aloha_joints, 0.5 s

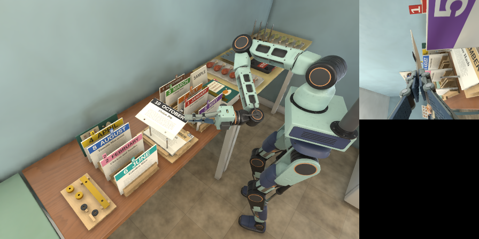R joints 30 90 47 140 145 94 15, 488 240 144, 91 41 2, 9 -17 -98, 3. Torso joints 431. Base. Camera 317 851 744, 24 -68 -69, -94 -35 2
[0.515, 1.573, 0.812, 2.435, 2.535, 1.649, 0.270, 0.02, 0.431, 0.000, 0.000, 0.000]

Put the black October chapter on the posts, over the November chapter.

[0.534, 1.852, 0.789, 2.334, 2.411, 1.748, 0.305, 0.00, 0.431, 0.000, 0.000, 0.000]
